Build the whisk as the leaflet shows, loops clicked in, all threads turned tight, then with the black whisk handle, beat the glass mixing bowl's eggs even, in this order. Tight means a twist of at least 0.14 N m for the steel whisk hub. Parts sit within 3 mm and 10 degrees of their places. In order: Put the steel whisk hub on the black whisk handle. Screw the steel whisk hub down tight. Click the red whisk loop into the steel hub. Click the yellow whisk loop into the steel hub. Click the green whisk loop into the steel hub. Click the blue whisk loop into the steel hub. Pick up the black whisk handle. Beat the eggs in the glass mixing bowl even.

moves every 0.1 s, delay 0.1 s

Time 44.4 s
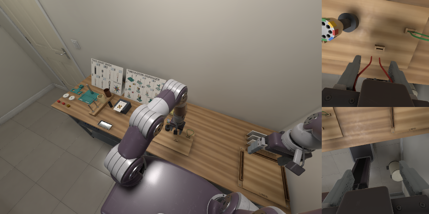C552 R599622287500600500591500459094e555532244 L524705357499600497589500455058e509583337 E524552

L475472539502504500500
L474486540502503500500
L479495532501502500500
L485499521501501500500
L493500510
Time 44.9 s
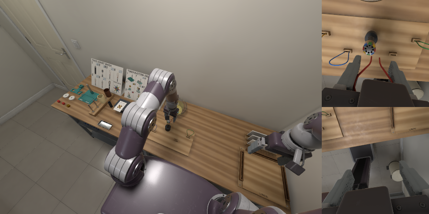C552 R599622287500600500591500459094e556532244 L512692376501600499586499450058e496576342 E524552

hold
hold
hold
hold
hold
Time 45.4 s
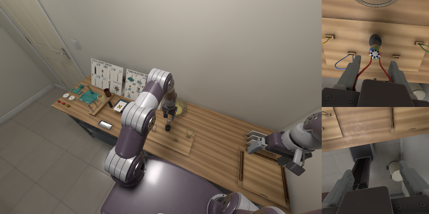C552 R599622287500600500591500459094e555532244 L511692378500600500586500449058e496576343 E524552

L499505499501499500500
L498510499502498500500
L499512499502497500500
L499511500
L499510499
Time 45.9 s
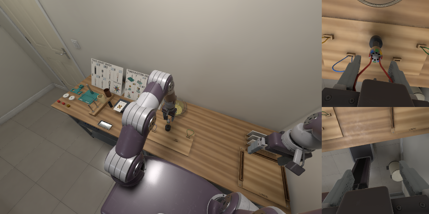C552 R599622287500600500591500459094e555532244 L511696378500600502588501452058e496579344 E524552

L499509499
hold
L499501499
hold
hold
L500503499
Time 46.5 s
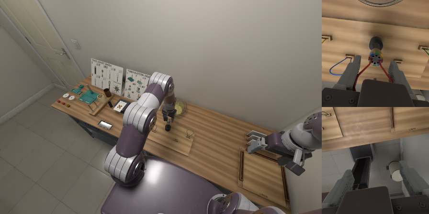C552 R599622287500600500591500459094e555532244 L510700378500600502588501452058e497582345 E524552

L500507499
L499509499
L499509499
L499512498
L498513498
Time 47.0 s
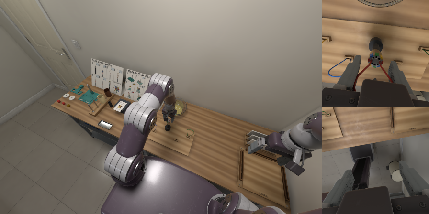C552 R599623288500600501591500459094e556532245 L511701379500600503588501452058e497584346 E524552

L498513498
L498511498
L498507498
L498502498
L498499498
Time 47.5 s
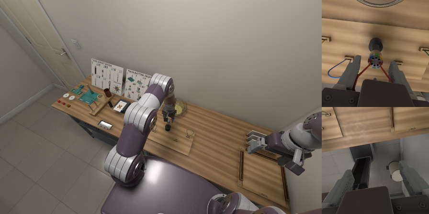C552 R599623288500600500591500459094e556532245 L511701379501600503588501452058e497584346 E524552

L498496498
L499494498
L499494498
hold
hold
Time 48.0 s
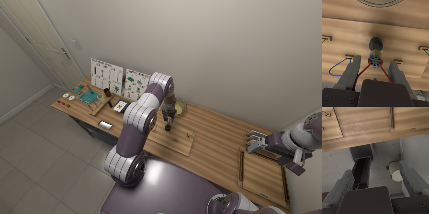C552 R599622287500600500591500459094e555532244 L511700378500600503588501452058e497582345 E524552

hold
hold
L499502499
L499504499500500501522
L499503498
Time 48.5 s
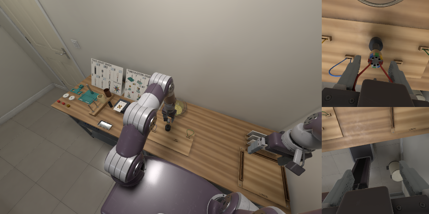C552 R599622287500600500591500459094e555532244 L511701378500600502588501452058e497582345 E524552

hold
hold
hold
hold
L499489500
L499476500
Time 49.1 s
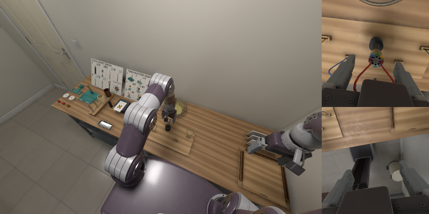C552 R599622287500600500591500459094e555532244 L510700378499600502588502452080e497582344 E524552

L500459499
L498449500
L486450505499499500500
L472461512
L458482519498498500500
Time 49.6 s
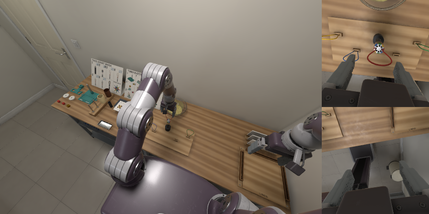C552 R599622287500600500591500459094e555532244 L507679380500600503588501453080e492568339 E524552

L450500524498498500500
L448517524498498500500
L451527522499497500500
L457538519
L463544516501498501500
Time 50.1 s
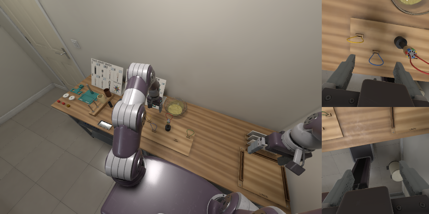C552 R599622287500600500591500459094e556532244 L483685391501600499590499456080e478572346 E524552

L469544513501498501500
L474541511501498501500
L481531508
L489519504501499500500
L495508501
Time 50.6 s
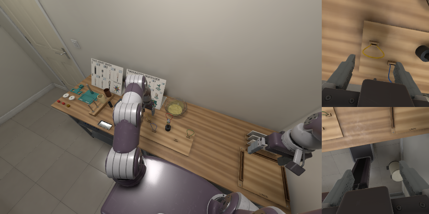C552 R599622287500600500591500459094e556532244 L469706397500600499591499459080e469593355 E524552

hold
L500499499
hold
hold
hold
hold
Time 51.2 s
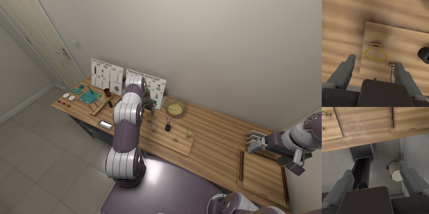C552 R599622287500600500591500459094e556532244 L469706397500600499591499459080e469593355 E524552

L501499499
hold
hold
hold
L500509498500500501500
L500521498499500501500
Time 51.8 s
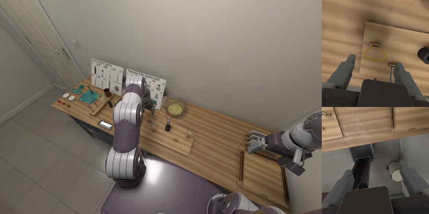C552 R599622287500600500591500459094e556532244 L469708397500600499591500459080e469595356 E524552

L500532498498500501500
L499538498
L499537498500500501500
L499531498
L500523498
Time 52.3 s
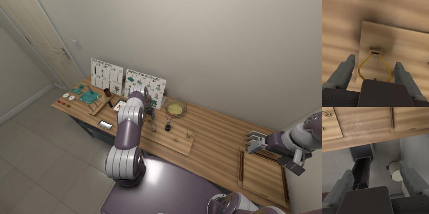C552 R599622287500600500591500459094e556532244 L469724396498600496591500459080e469609357 E524552

L500517498
L500508499
L500502499
hold
L500499499500500500460
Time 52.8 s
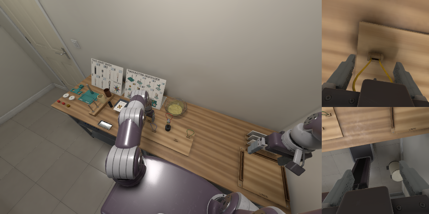C552 R599622287500600500591500459094e556532244 L469730396498600497591500459080e470617357 E524552

L500499499500500500460
L500499499500500500460
L500499499500499500490
L500499499500499500490
L500499499501500500490
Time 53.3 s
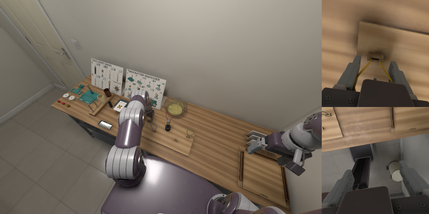C552 R599622287500600500591500459094e556532244 L469731396498600497591500460058e470617357 E524552

hold
hold
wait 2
L500485499
L502468499500499500500
L506451497500494500500
